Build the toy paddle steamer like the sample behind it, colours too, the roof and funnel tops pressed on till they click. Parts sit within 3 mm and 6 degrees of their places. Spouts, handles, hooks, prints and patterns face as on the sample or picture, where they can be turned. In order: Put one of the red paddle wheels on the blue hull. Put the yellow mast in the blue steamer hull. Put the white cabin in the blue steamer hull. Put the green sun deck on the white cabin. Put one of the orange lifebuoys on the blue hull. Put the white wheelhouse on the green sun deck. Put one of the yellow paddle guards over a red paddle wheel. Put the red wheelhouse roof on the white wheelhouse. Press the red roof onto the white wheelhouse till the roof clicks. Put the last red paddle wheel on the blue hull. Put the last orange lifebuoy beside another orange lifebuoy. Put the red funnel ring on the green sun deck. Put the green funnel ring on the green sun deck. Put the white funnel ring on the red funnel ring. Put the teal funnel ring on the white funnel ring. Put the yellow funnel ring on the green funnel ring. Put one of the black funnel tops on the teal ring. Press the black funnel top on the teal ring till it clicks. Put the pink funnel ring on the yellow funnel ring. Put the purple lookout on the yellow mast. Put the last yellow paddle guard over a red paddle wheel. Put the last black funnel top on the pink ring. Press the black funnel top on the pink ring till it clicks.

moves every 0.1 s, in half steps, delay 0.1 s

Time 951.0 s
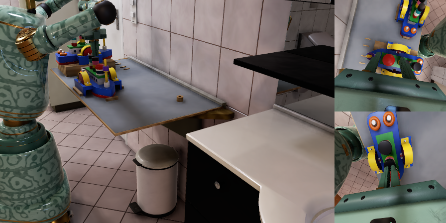C523 R417590635500600499585500553006e442531565 L395566726525587458415499447053e317553749

R534450416
R536452412 L500500498
R536452410
R536452412
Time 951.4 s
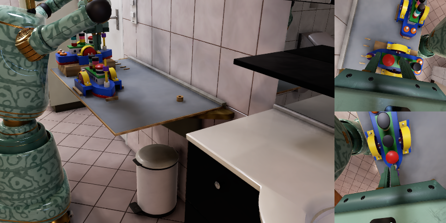C523 R425578615500600500585500553006e438528544 L395566726525587458415499447053e317553749

R533456419
R530462429
R523472446
R515480464
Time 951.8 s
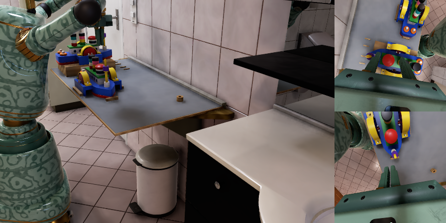C523 R430571602499600500585500553006e433528529 L395566726526587458415499447053e317553749

R507490481
hold
hold
hold
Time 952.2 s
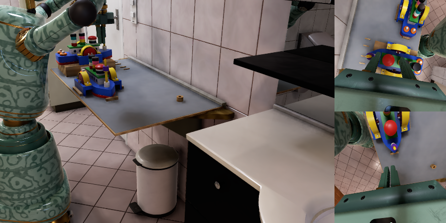C523 R432569598499600500585501553006e432528527 L395566726525587458415499447053e317553749

R500500500500500500540
R500500500500500500540
R498500500500500500540
R498498500500500500514
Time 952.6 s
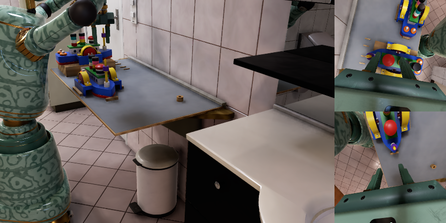C523 R432569598499600500585501553057e432528527 L395566726525587458415499447053e317553749

hold
hold
R500500498
hold
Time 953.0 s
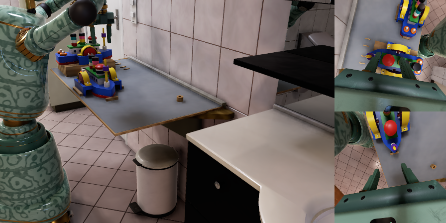C523 R432569598499600500585501553060e432528527 L395566726525587458415499447053e317553749

hold
hold
hold
hold
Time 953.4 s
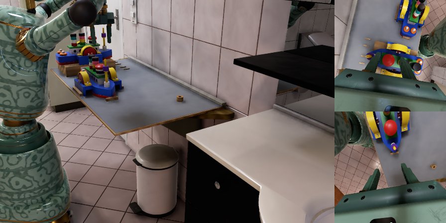C523 R432569598499600500585501553060e432528527 L395566726525587458415499447053e317553749

done
